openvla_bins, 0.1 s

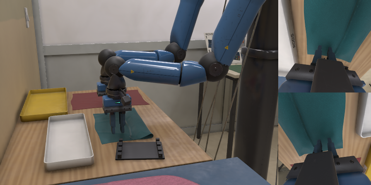R -125 77 1191, 1 96 28, -97 8 -23, 22. L -76 130 1004, 1 96 28, 97 -8 23, 22. Base. Camera 434, -1 -96 -28

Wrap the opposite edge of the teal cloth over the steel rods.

114 126 124 128 128 128 60 114 126 124 128 128 128 59 128 128 128
